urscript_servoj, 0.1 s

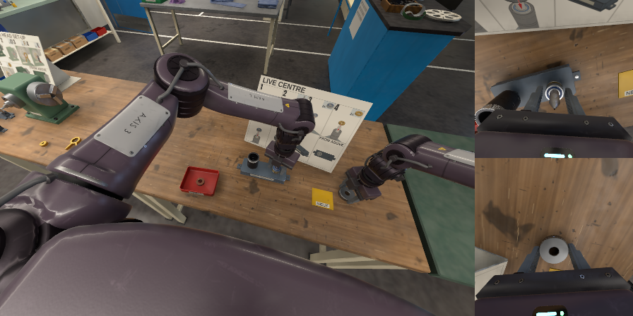R joints 100 54 -130 93 -58 4 -162, 476 -338 865, 0 0 -100, -94 -34 0, 57. L joints 95 -2 -115 74 -67 11 147, 489 -47 910, 0 0 -100, -34 -94 0, 44. Torso joints 778. Base. Camera 126 16 1478, 54 15 -83, 26 -96 0
servoj([1.7441, 0.9375, -2.2620, 1.6249, -1.0159, 0.0709, -2.8201]) # right
rq_move(123) # right
servoj([1.6614, -0.0269, -2.0007, 1.2967, -1.1739, 0.1949, 2.5660]) # left
rq_move(153) # left
set_torso([0.778])
set_base([0.000, 0.000, 0.0000])

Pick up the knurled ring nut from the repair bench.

servoj([1.7464, 0.9397, -2.2615, 1.6262, -1.0181, 0.0728, -2.8213]) # right
rq_move(206) # right
rq_move(151) # left
set_base([0.000, 0.000, -0.0002])
